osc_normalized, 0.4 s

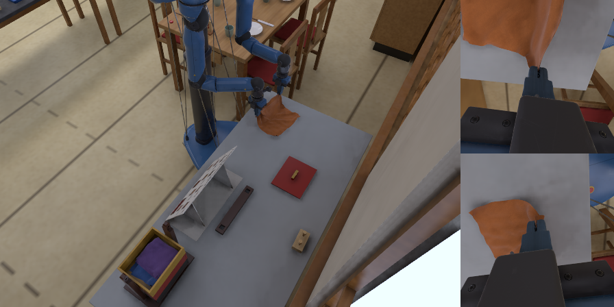R 356 -75 103, 6 4 -100, -99 10 -6, 2. L 381 143 108, 5 -6 -100, -99 9 -6, 2. Base. Camera 957 -1233 1531, -33 48 -82, 83 56 0

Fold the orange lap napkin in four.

[0.128, -0.012, 0.077, 0.003, 0.064, 0.008, 1.00, 0.118, -0.011, 0.067, -0.004, 0.044, 0.000, 1.00, 0.000, 0.000, 0.000]
